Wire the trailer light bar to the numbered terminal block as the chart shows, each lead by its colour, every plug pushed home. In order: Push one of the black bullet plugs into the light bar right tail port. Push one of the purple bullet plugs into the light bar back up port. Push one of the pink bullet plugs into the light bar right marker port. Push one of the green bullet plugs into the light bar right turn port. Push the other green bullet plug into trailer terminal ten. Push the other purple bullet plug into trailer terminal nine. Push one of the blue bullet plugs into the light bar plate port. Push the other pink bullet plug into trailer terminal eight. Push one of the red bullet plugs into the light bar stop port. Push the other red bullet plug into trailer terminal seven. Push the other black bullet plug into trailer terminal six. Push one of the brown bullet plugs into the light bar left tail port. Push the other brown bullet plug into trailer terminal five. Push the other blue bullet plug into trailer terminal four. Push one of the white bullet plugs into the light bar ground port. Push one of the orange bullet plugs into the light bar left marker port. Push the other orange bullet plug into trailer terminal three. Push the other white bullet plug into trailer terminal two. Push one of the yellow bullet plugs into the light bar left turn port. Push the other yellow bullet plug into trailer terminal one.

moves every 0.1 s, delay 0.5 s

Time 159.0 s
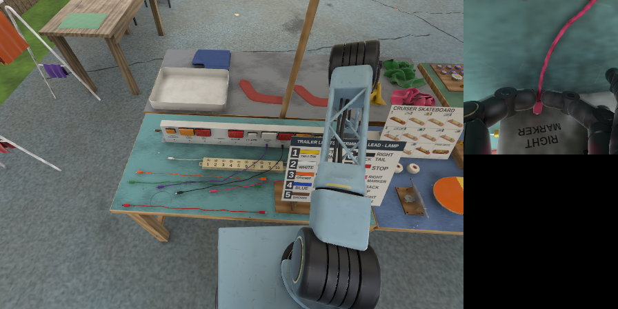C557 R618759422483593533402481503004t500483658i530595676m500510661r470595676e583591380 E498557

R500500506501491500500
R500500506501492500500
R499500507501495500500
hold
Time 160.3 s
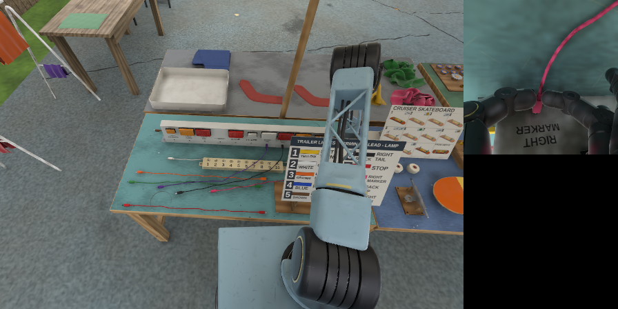C557 R618760423479592532402481491004t500483658i530595676m500510661r470595676e584593380 E498557

Rt500506496m500490494
Rt500505497m500492495
R500500500
R500500500500501499500
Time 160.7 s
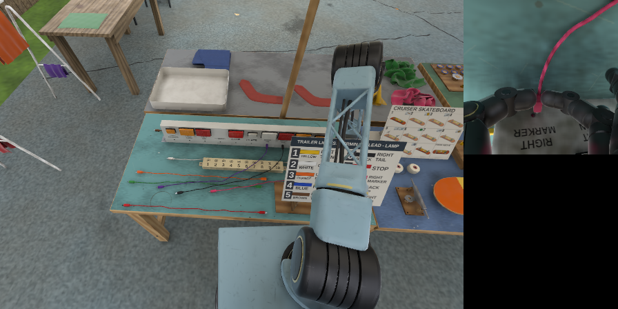C557 R618759420479592532402481490004t500483658i530595676m500510661r470595676e585592379 E498557

R500498502498505493500
R500496503497509487500
R499496505498508489500i500501500m500491495
R499499504t500507496m500489494
R502502505t500506497m500491495
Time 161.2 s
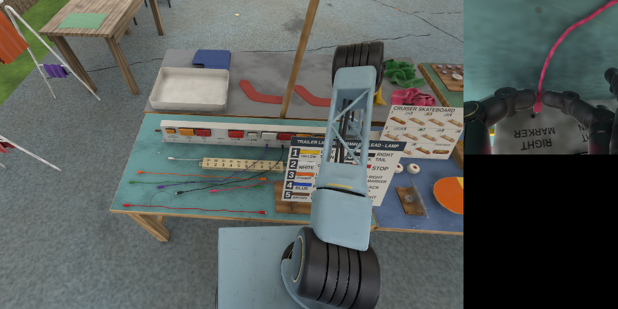C557 R618760420479592532402481490004t500483658i530594676m500510661r470594677e585591379 E498557

R500502505t500505497m500492495
R498501504
Rt500506496m500490494
Rt500507496m500488493
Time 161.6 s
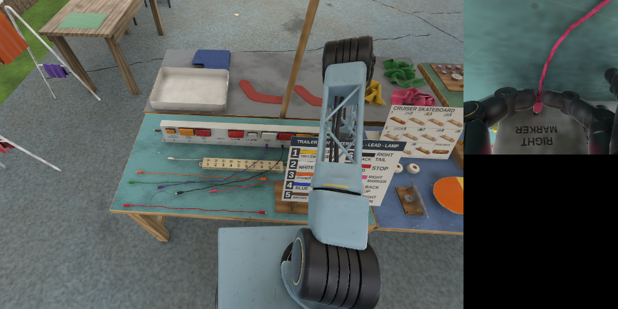C557 R618759421493595531400493499004t500483658i530594676m500510661r470594677e577589380 E498557

Rt500508496m500487492
Rt500509495m500486491
R500500503t500510494m500483489
R500501505
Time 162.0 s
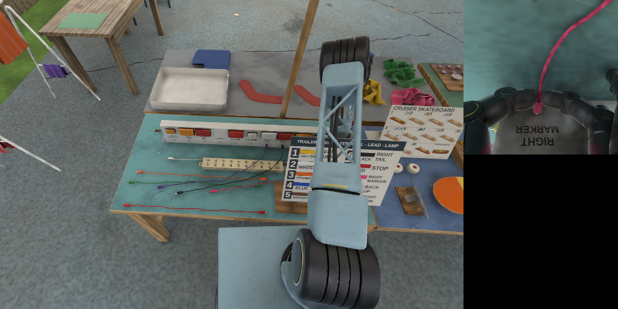C557 R618759422494595531400494500004t500483658i530595676m500510661r470594677e576589380 E498557

R500501506
R499500506
R499500506500500500500
R499499506
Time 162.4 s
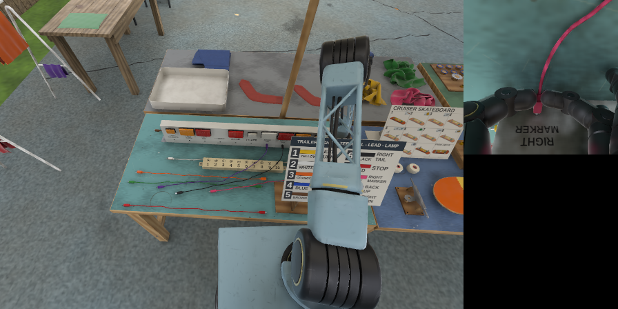C557 R618759422494595531400494500004t500483658i530595676m500510661r470594677e576590380 E498557

R499499507500498500500
R500499507500495500500
R500500507500493500500
R500500507501493500500
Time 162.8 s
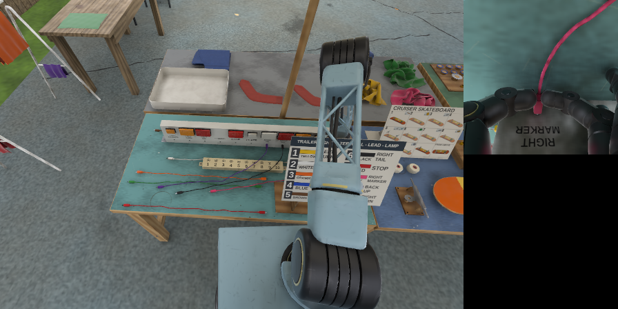C557 R618760423494595531400494500004t500483658i530595676m500510661r470594677e576590381 E498557

R500500507501494500500
hold
R499501506
R498501506
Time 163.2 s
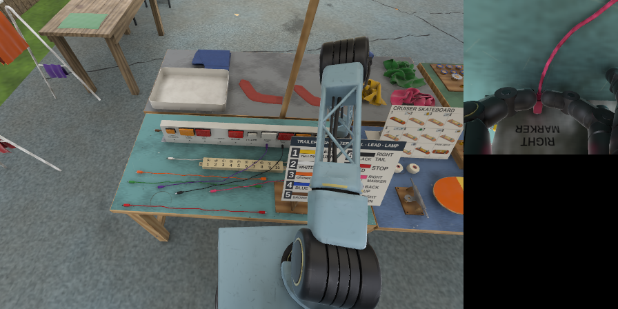C557 R618760423494595531400494498004t500483658i530595676m500510661r470594677e576590381 E498557

hold
hold
R499500501500496500500t500505497m500491495
R499500501500493500500t500501500m500499500
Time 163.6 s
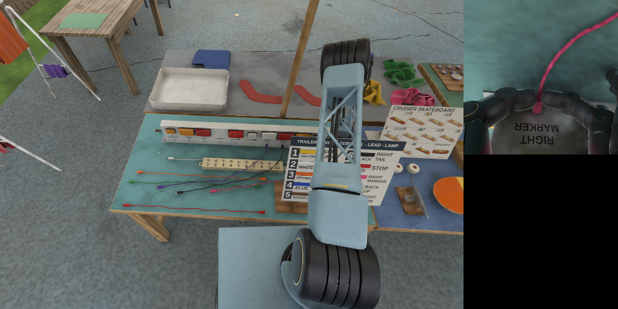C557 R619760424492595531401494490004t500483658i530595676m500510661r470594677e577591381 E498557

Rt500499500m500501500
R499501502499497501500
Rt500499500m500501500
Rt500498500m500501500
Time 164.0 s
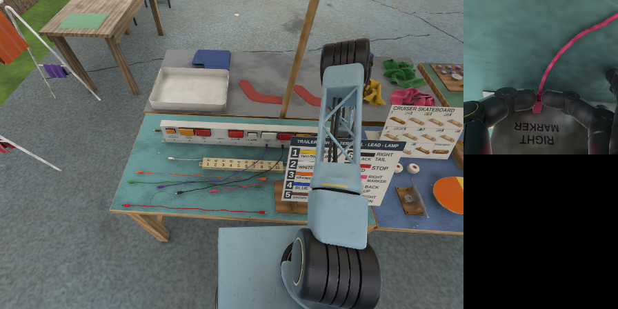C557 R619760424492595531401494490004t500483658i530595676m500510661r470594677e577591381 E498557

R500500501500500500500t500494500i500502499m500505500r500502499
Rt500491500i500515492m500512499r500516491
R500500500t500493500i500517491m500513498r500519489
Rt500497500i500516490m500507499r500520488
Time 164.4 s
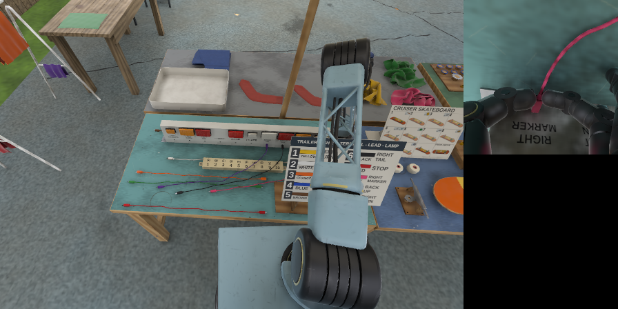C557 R618760424489595530401494484006t500482658i530595676m500512661r470594677e578591381 E498557

R500500498t500501500i500515489m500501500r500517488
R500500498i500513490r500512491
Rm500498500r500507494
Ri500505496
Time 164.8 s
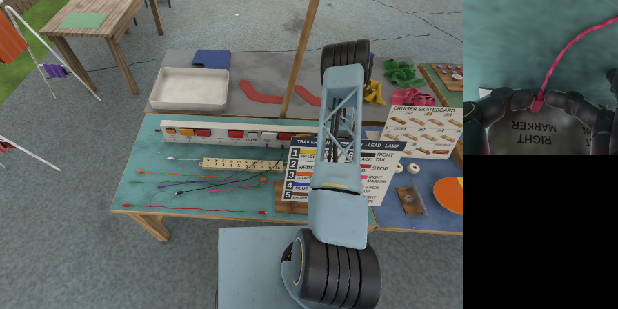C557 R618760424489595530402494484016t500477658i530598674m500517661r470598675e578591381 E498557

Rr500501499
Ri500502499r500504497
hold
Rr500502498
